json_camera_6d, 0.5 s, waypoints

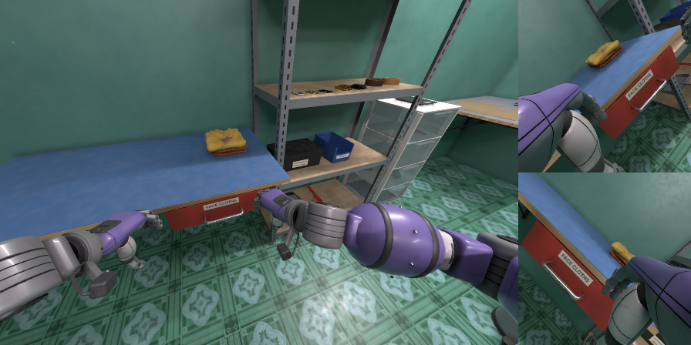R 22 127 509, -13 54 83, -55 -74 39, 63, tips 15 8 124, 21 86 126, 4 86 125, -13 87 122. L -255 164 399, 0 66 76, -1 76 -66, 70, tips 15 -5 125, 21 -89 125, 4 -89 126, -12 -90 122. Base. Head -17 36. Camera 1202, 0 -81 -58
{"right": {"position": [0.022, 0.127, 0.509], "rotation": [-0.826, 0.402, -0.396, -0.548, -0.738, 0.394], "gripper": 0.063, "thumb": [0.015, 0.008, 0.124], "index": [0.021, 0.086, 0.126], "middle": [0.004, 0.086, 0.125], "ring": [-0.013, 0.087, 0.122]}, "left": {"position": [-0.255, 0.164, 0.399], "rotation": [1.000, 0.009, -0.004, -0.010, 0.755, -0.656], "gripper": 0.070, "thumb": [0.015, -0.005, 0.125], "index": [0.021, -0.089, 0.125], "middle": [0.004, -0.089, 0.126], "ring": [-0.012, -0.090, 0.122]}, "base": [0.000, 0.000, 0.000], "head": [-0.301, 0.621]}

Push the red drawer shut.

{"right": {"position": [0.043, 0.124, 0.503], "rotation": [-0.803, 0.428, -0.415, -0.585, -0.699, 0.411], "gripper": 0.075, "thumb": [0.015, 0.003, 0.124], "index": [0.021, 0.091, 0.126], "middle": [0.004, 0.092, 0.125], "ring": [-0.013, 0.091, 0.122]}, "left": {"position": [-0.259, 0.168, 0.399], "rotation": [1.000, 0.009, -0.005, -0.010, 0.765, -0.644], "gripper": 0.075, "thumb": [0.015, -0.002, 0.125], "index": [0.021, -0.092, 0.125], "middle": [0.004, -0.092, 0.126], "ring": [-0.012, -0.093, 0.122]}, "base": [0.000, 0.000, 0.000], "head": [-0.301, 0.621]}
